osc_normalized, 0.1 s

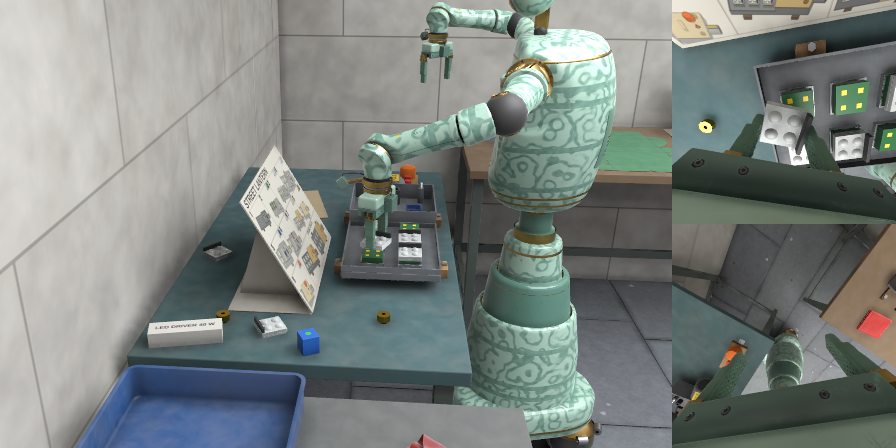R 419 -398 309, 1 0 -100, -50 -87 -1, 110. L 324 602 118, 0 0 -100, -12 -99 0, 55. Base. Camera -112 2054 792, 32 -86 -39, -94 -35 0

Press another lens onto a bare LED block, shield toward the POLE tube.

[0.000, 0.000, 0.000, 0.000, 0.000, 0.000, -1.00, 0.020, -0.030, -0.010, 0.001, 0.000, 0.116, 0.18, 0.000, 0.000, 0.000]
